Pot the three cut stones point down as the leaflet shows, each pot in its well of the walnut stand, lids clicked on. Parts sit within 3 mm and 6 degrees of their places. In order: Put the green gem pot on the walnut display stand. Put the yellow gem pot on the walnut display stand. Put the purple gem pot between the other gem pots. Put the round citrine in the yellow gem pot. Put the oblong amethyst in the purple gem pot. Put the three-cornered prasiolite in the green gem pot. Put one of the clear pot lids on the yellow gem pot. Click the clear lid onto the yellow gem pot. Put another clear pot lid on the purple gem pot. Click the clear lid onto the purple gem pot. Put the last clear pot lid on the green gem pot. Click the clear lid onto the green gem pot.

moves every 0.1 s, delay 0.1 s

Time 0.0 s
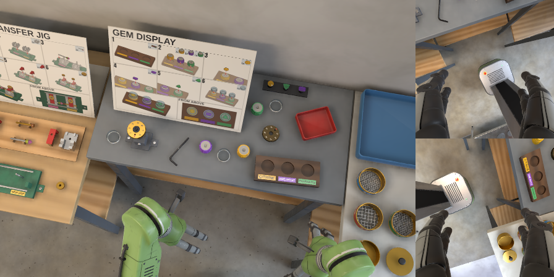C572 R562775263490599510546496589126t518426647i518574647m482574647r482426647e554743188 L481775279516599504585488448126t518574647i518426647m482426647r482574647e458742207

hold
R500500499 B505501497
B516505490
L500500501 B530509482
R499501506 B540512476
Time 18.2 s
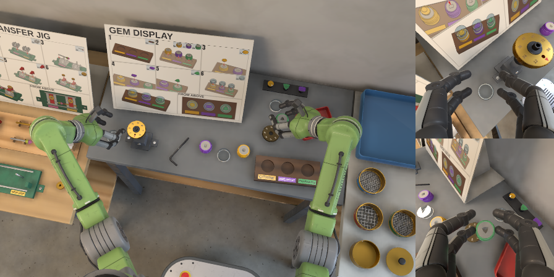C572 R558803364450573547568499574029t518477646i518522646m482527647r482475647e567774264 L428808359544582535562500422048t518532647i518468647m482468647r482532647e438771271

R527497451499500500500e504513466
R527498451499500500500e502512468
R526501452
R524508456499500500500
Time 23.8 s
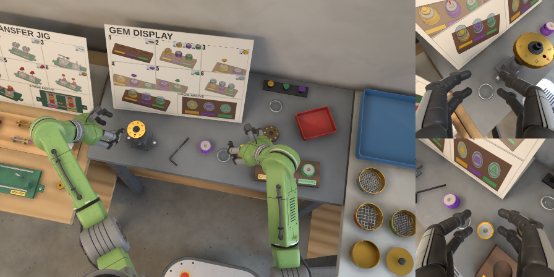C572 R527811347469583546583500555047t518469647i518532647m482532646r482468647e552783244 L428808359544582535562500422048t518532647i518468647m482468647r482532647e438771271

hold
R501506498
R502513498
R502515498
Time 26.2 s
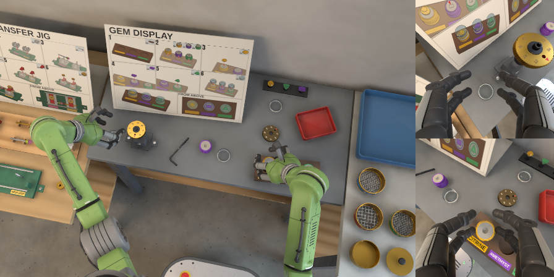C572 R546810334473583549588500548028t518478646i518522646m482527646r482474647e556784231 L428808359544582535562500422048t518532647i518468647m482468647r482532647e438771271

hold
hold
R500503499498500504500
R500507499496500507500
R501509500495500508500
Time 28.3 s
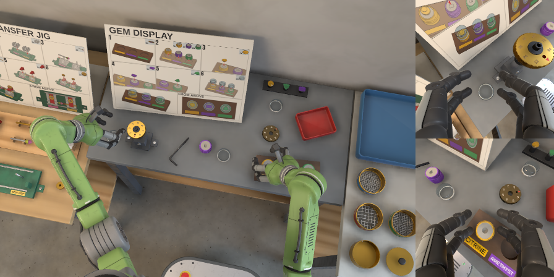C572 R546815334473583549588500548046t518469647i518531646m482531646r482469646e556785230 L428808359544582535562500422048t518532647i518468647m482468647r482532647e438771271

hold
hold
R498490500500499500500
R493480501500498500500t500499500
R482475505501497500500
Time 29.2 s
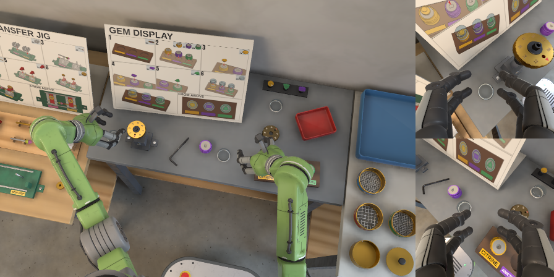C572 R532805339469583547583499555047t518468647i518531646m482531646r482469646e554782237 L428808359544582535562500422048t518532647i518468647m482468647r482532647e438771271

R451495515500493501500
R451499515501493501500
R452502515501493501500
R457509513501494501500
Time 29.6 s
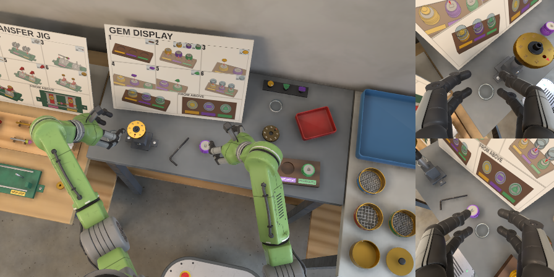C572 R508804347464583543576500564047t518468647i518531646m482531646r482469646e547778249 L428808359544582535563500422048t518532647i518468647m482468647r482532647e438771271

R466514510501495501500
R480518505501496501500
R491516502
R499511500500499500500
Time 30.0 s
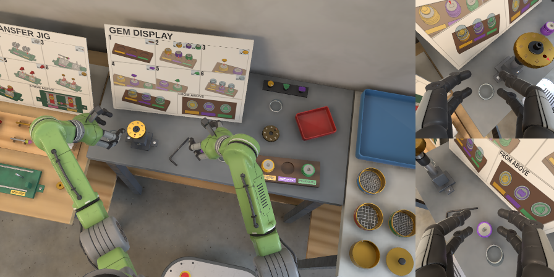C572 R498810350461582541573500569047t518468647i518531646m482531646r482469646e544777253 L428808359544582535562500422048t518532647i518468647m482468647r482532647e438771271

Re500508502
R501500499
hold
R501500499501499500500
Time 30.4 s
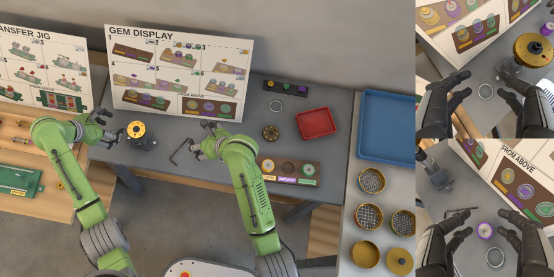C572 R497811350461583541572500569047t518468647i518531646m482531646r482469646e544779253 L428808359544582535562500422048t518532647i518468647m482468647r482532647e438771271

R501502498501496500500
R501505497500493500500
R501508498500494501500
R502511498500496501500
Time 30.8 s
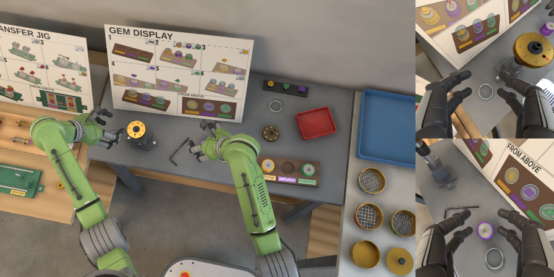C572 R497813350459582539568500574047t518468647i518531646m482531646r482469646e544779253 L428808359544582535562500422048t518532647i518468647m482468647r482532647e438771271

R501511498
R500509499t500503500i500498500m500498500r500503500
R500506499t500505500i500495500m500496500r500505500
R500504499t500505500m500496500
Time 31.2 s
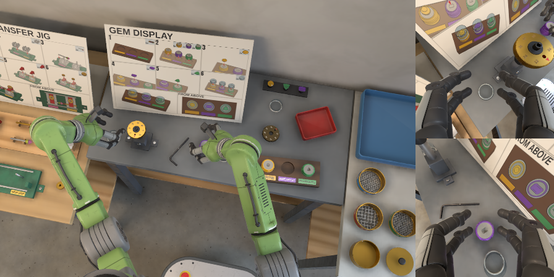C572 R497818350457582538566500575045t518469647i518531646m482531646r482470646e545781253 L428808359544582535562500422048t518532647i518468647m482468647r482532647e438771271

R501502499t500505500i500495500m500496500r500505500
Rt500504500i500496500m500496500r500504500
Rt500502499r500503499
Rt500501499i500498499m500497499r500503499
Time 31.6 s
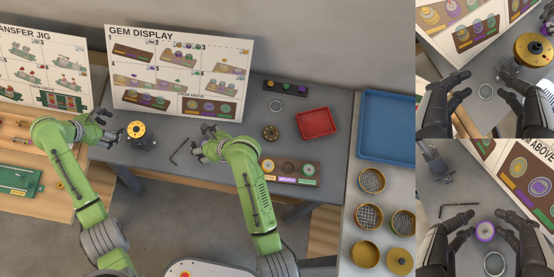C572 R497819350457582538566500575033t518475647i518525646m482527646r482474647e545781253 L428808359544582535562500422048t518532647i518468647m482468647r482532647e438771271

R501498499m500497499r500503499
R502490498500502500500
R504482498500505500500
R509478497500510500500
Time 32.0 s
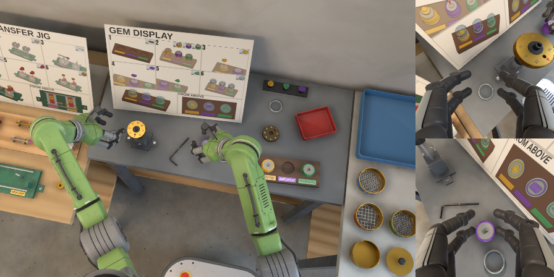C572 R498816350458582538568500574031t518476646i518523645m482527646r482474646e545781253 L428808359544582535562500422048t518532647i518468647m482468647r482532647e438771271

R514479496500514500500
R519480495500517500500
R524483494500518499500
R527486493500519500500
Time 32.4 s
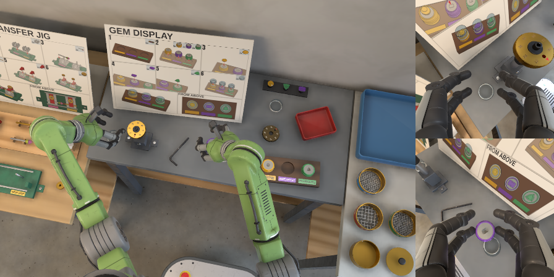C572 R504808348467582546582500558031t518476646i518523645m482527646r482474646e545780249 L428808359544582535562500422048t518532647i518468647m482468647r482532647e438771271

R528489492500519500500
R530491492500519500500
R531492491500518499500
R532494491500518499500
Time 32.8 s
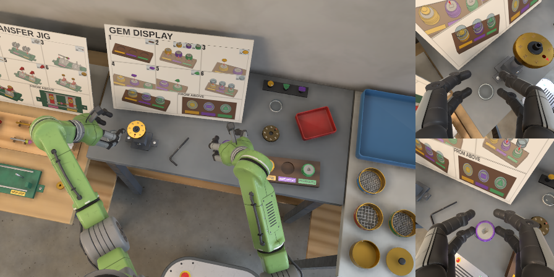C572 R517803346481582554594500534031t518476646i518523645m482527646r482474646e547780243 L428808359544582535562500422048t518532647i518468647m482468647r482532647e438771271

R532494491500519500500
R533496491500519500500
R533496491500519499500
R533497491500519499500
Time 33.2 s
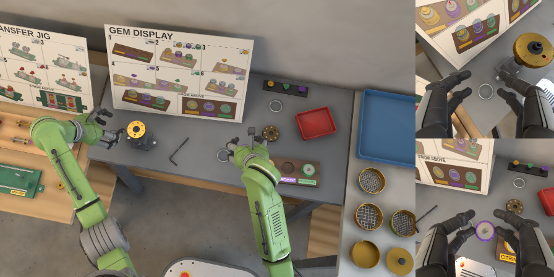C572 R532801342498582557600500504031t518476646i518523645m482527646r482474646e550780237 L428808359544582535562500422048t518532647i518468647m482468647r482532647e438771271

R532497491500519500500
R532499490500519500500
R532499490500518500500
R532501490499518500500
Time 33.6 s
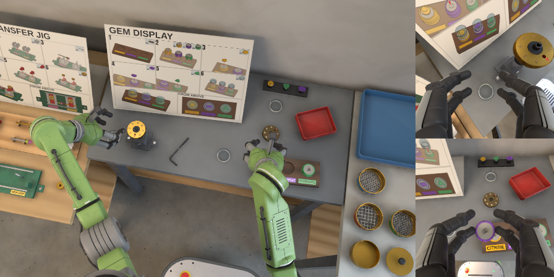C572 R544801338511582556598500480031t518476646i518523645m482527646r482474646e551780234 L428808359544582535562500422048t518532647i518468647m482468647r482532647e438771271

R531503491500519499500
R529506492500519499500
R527509492500518500500
R524512492500517500500
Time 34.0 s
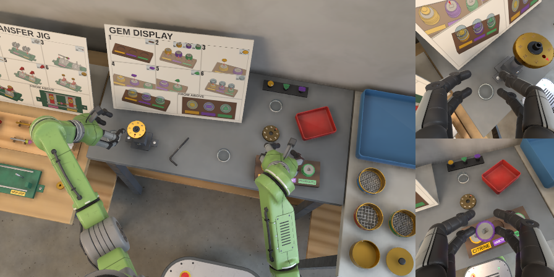C572 R557802335526582551589500454031t518476646i518523645m482527646r482474646e552780232 L428808359544582535562500422048t518532647i518468647m482468647r482532647e438771271

R519514493500515499500
R513514495500511499500
R507514497500507500500
R503509498
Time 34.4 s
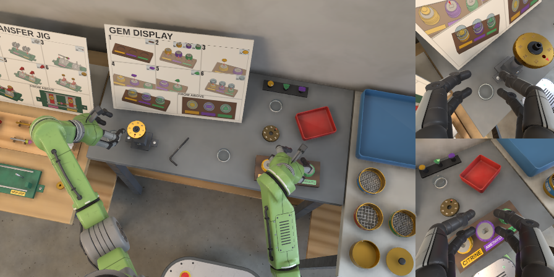C572 R565808332535582545579500438031t518476646i518523645m482527646r482474646e552781232 L428808359544582535562500422048t518532647i518468647m482468647r482532647e438771271

R501502499500501500500
R501499499
hold
R501500499
R500503500503499503500
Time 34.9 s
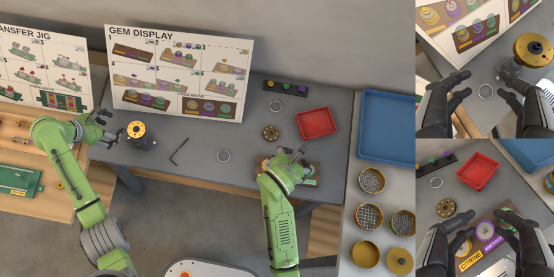C572 R565810332536582544577500437031t518476646i518523645m482527646r482474646e552781232 L428808359544582535562500422048t518532647i518468647m482468647r482532647e438771271

R500507500505498506500
R502509498506498508500
R502508497506499507500
R502505498504500504500
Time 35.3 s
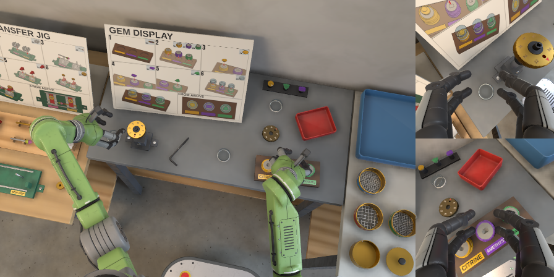C572 R565813333528582550578511439031t518476646i518523645m482527646r482474646e553783228 L428808359544582535562500422048t518532647i518468647m482468647r482532647e438771271

R502503498
R503502497
R503501497
R501501498498500497500
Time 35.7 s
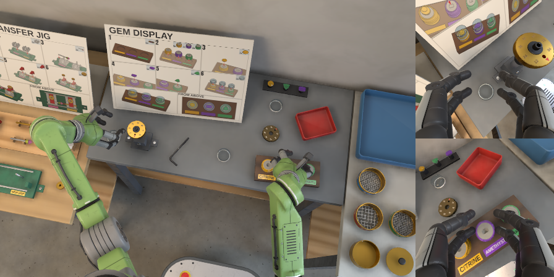C572 R566814332527581552578514439031t518476646i518523645m482527646r482474646e554783225 L428808359544582535562500422048t518532647i518468647m482468647r482532647e438771271

R499501500495500494500
R498501501494500493500
R498501502494500493500
Rt500498501i500502501m500499500r500501500
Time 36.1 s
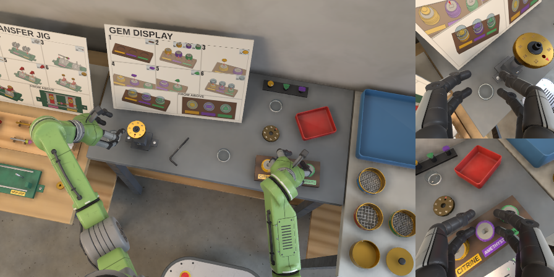C572 R565815332533582546579503438031t518476646i518523645m482526646r482474646e553783228 L428808359544582535562500422048t518532647i518468647m482468647r482532647e438771271

Rt500495501i500505501m500502500r500498500
Rt500493501i500508501m500505500r500495500
Rr500495500
hold
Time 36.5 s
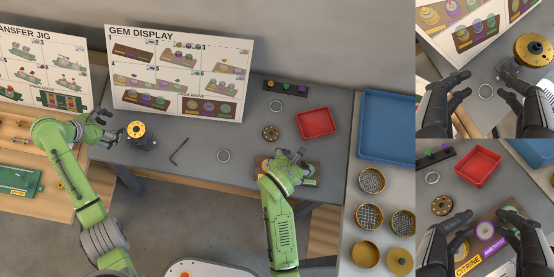C572 R565815332535582545579500438042t518470647i518529646m482529646r482471646e553782230 L428808359544582535562500422048t518532647i518468647m482468647r482532647e438771271

R500500499
hold
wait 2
R501490501500499500500
R500480506501498499500t500503500i500497500m500498500r500502500
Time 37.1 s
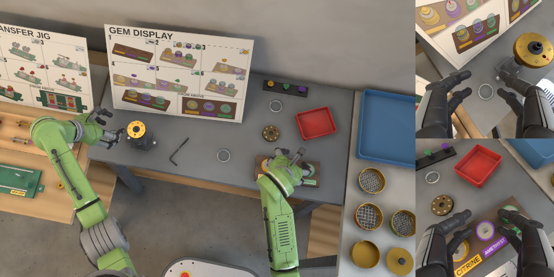C572 R565815332535582545579500438046t518469647i518531647m482531646r482469646e553783230 L428808359544582535562500422048t518532647i518468647m482468647r482532647e438771271

R499476518503496498500t500505500i500495500m500492500r500508500
R498478530504494497500t500505500m500490500r500510500
R498483540505492497500t500505500i500495500m500496500r500505500
R497488546505492497500t500505500i500495500m500496500r500504500
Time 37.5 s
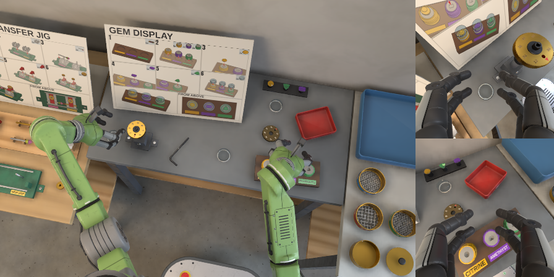C572 R565807340535580549582500443038t518473647i518527646m482526646r482474646e552780236 L428808359544582535562500422048t518532647i518468647m482468647r482532647e438771271

R497493549506492497500t500504500i500495500
R497495550506491497500t500503499i500496499m500495499r500505499
R498496550506491498500t500501500i500498500m500499500r500501500
R498496549505492498500
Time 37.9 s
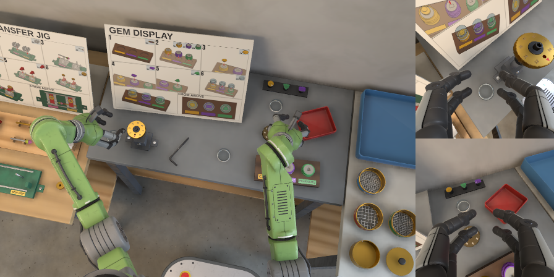C572 R563804361532575558588499453028t518478647i518522646m482522646r482478646e551778251 L428808359544582535563500422048t518532647i518468647m482468647r482532647e438771271

R497497549506493498500
R495498549506493498500
R492500548507493498500
R488502546508493498500
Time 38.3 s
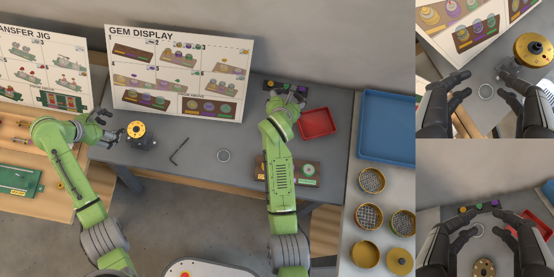C572 R562803383528570566592499462027t518478647i518521646m482521646r482479646e551773265 L428808359544582535563500422048t518532647i518468647m482468647r482532647e438771271

R483508538507493499500
R482512529506494499500
R487514516505496499500
R493514507
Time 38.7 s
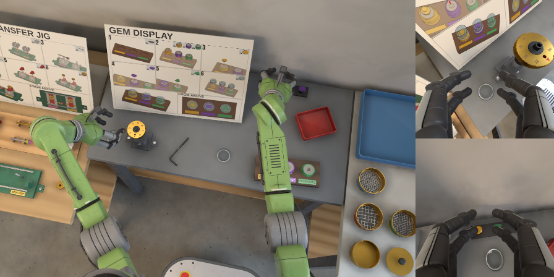C572 R556805400523564574595500470027t518478647i518521646m482522646r482479646e549768277 L428808359544582535563500422048t518532647i518468647m482468647r482532647e438771271

R498510501
hold
hold
hold
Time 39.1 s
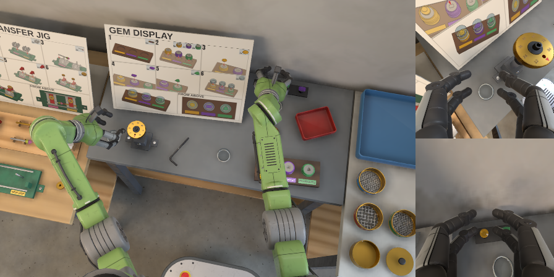C572 R554809402523562576596500472027t518478647i518521646m482522646r482479646e548768278 L428808359544582535562500422048t518532647i518468647m482468647r482532647e438771271

R499505499
R499510499
R500512499
R500510499
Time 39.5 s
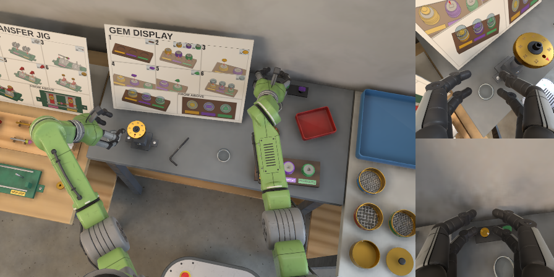C572 R553812402523562576596500472027t518478647i518521646m482522646r482479646e548768278 L428808359544582535562500422048t518532647i518468647m482468647r482532647e438771271

R500507499
R500504499
hold
R501500498
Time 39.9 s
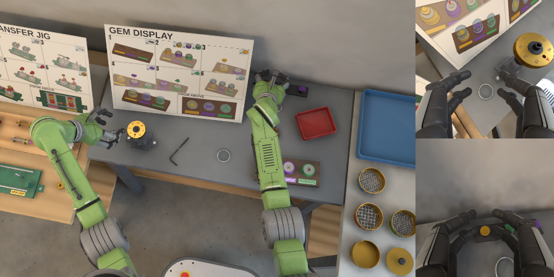C572 R553815403523561576596500472027t518478647i518521646m482522646r482479646e548769278 L428808359544582535562500422048t518532647i518468647m482468647r482532647e438771271

Rt500503500i500498500m500498500r500502500
Rt500505500i500495500m500496500r500504500
Rt500505500r500504500
Rt500504500i500495500m500496500r500504500
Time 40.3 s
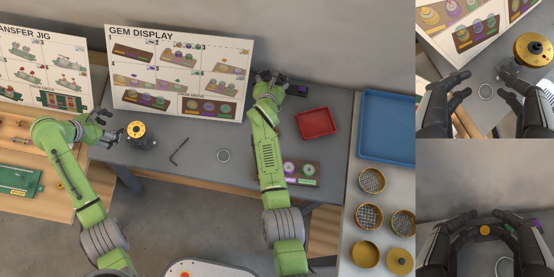C572 R553816402522561576596500472021t518482647i518519646m482519646r482481646e548769278 L428808359544582535562500422048t518532647i518468647m482468647r482532647e438771271

Rt500501500i500499500m500499500r500501500
Rt500503499i500496499m500496499r500504499
Rm500497499
R501497499t500503499m500496499r500504499
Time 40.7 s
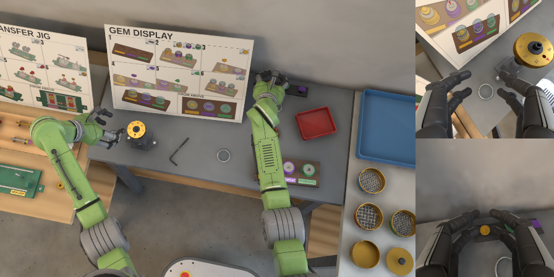C572 R553816402522561576596500472015t518485647i518516646m482517646r482483646e548769278 L428808359544582535562500422048t518532647i518468647m482468647r482532647e438771271

R501495499m500497499
R501491499
R500490498
R500492498t500498501i500502501m500498501r500502501
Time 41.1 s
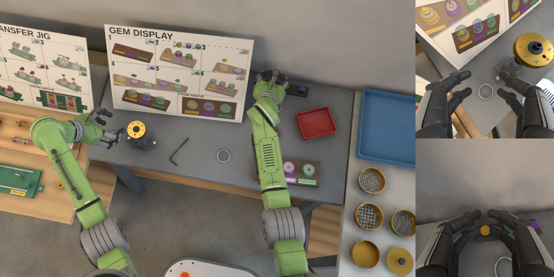C572 R553814403522561576596500472010t518487646i518513646m482517646r482484646e548769278 L428808359544582535562500422048t518532647i518468647m482468647r482532647e438771271

hold
R501499499m500497501r500502500
hold
R501499499m500496499r500503499
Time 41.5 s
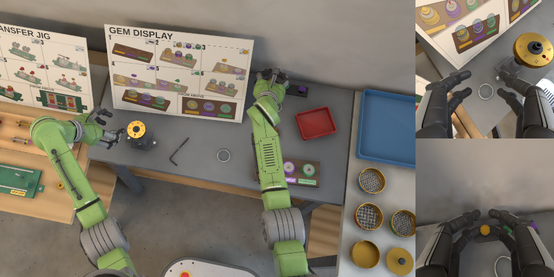C572 R553812402522561576596500472013t518486647i518515646m482517648r482484647e548769278 L428808359544582535562500422048t518532647i518468647m482468647r482532647e438771271

hold
Rm500496498
R502494496500499500500r500504499
R505485491500498500500m500496498
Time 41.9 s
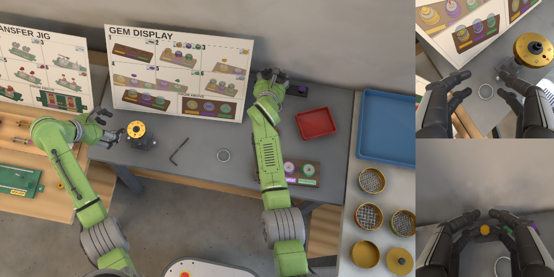C572 R553812402522561576596500472013t518486647i518515646m482516648r482483647e548769278 L428808359544582535562500422048t518532647i518468647m482468647r482532647e438771271

R509479479500496500500r500504498
R513479464500495500500r500505498
R511484452500494500500m500496498
R505488447500494500500m500495498
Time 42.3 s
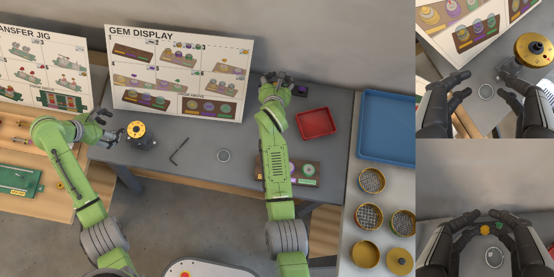C572 R556805394519561577597500477013t518485647i518515646m482516647r482484647e550773269 L428808359544582535562500422048t518532647i518468647m482468647r482532647e438771271

R498492446500495500500r500505498
R494495445500496500500
R491496445500496500500
R491496445499496500500m500494498r500505498
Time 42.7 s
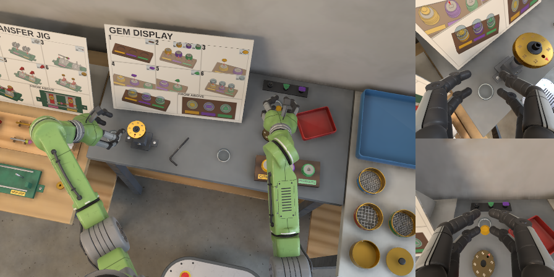C572 R555801372513561578599500484013t518485647i518515646m482516647r482484647e552781248 L428808359544582535562500422048t518532647i518468647m482468647r482532647e438771271

R491496445499495500500r500506498e503510451
R491498445500495500500e504508450
R491504448500495500500e504505450
R492510453499495500500e505502453
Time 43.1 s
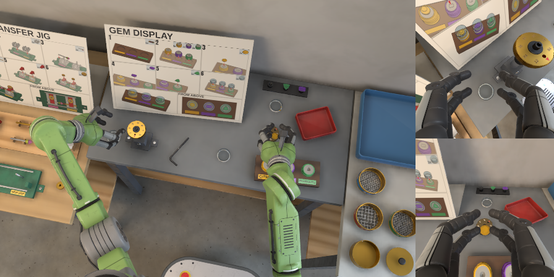C572 R551800349507561579600500491013t518485647i518515646m482516647r482484646e554785226 L428808359544582535562500422048t518532647i518468647m482468647r482532647e438771271

R494515464499496500500m500493498e504502463
R497517478500497500500e503504476 Le500500500
R499515489500498501500r500507498
hold
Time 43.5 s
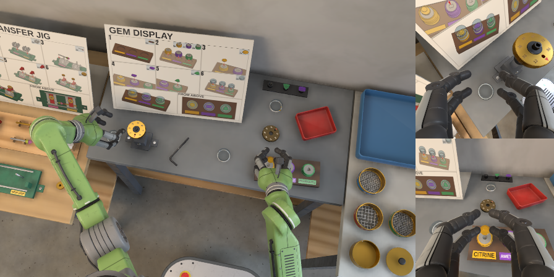C572 R548805334503561579600500497013t518485647i518515646m482516647r482484647e555786211 L428808359544582535562500422048t518532647i518468647m482468647r482532647e438771271

Rm500493498
hold
Rm500492498
R500502499
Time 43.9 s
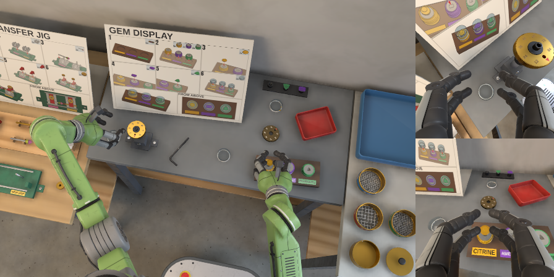C572 R548807333502561579600500498013t518485647i518515646m482516647r482484647e555787209 L428808359544582535562500422048t518532647i518468647m482468647r482532647e438771271

R500506499r500508498
R500508499
R501508499
R501506498m500492497
